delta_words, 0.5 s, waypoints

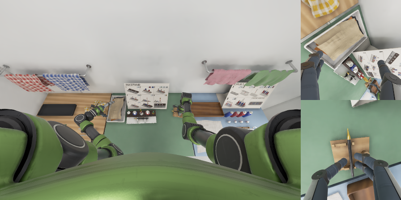R 293 971 369, 2 99 12, 19 -12 97, 17, tips 0 -17 146, 12 16 147, -12 16 147. L -368 832 339, 32 83 46, 53 -56 64, 126, tips 0 75 145, 12 -74 147, -12 -74 147. Base. Head 0 63. Camera 1019, 0 89 46, 100 0 0

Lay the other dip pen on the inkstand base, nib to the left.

R down 22 away 3 open 1t500500500i500500500m500499500 L right 0t500500500i500501500m500500500 B500500500
